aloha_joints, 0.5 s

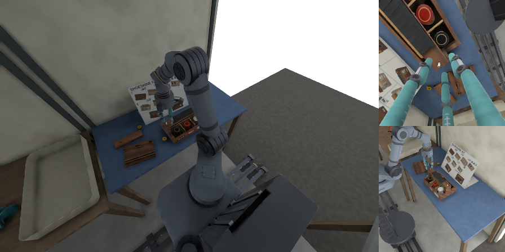R joints 45 -51 20 111 -15 56 -107, 506 -73 194, 2 1 -100, -99 -14 -2, 48. Torso joints 781. Base. Camera 1 125 808, 50 -36 -79, -58 -81 0
[0.786, -0.896, 0.356, 1.929, -0.256, 0.981, -1.866, 0.38, 0.781, 0.000, 0.000, 0.000]

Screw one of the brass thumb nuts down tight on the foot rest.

[0.726, -0.996, 0.416, 1.960, -0.236, 0.889, -2.156, 0.38, 0.781, 0.000, 0.000, 0.000]
